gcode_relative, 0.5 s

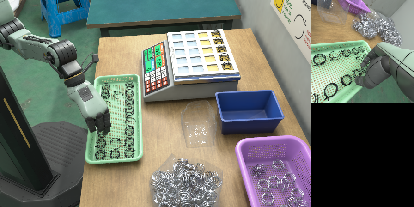R -61 -479 47, 0 0 -100, -46 -89 0, 21, tips 20 28 149, 20 84 150, 8 53 90, -13 48 79. Base. Camera -580 -956 822, 62 33 -71, 43 -90 -4

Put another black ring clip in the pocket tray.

G91 G1 X-2.0 Y-1.5 Z-19.9 A0.0 B0.0 C-1.0 S20.2
M100 (thumb) -0.1 0.9 0.0
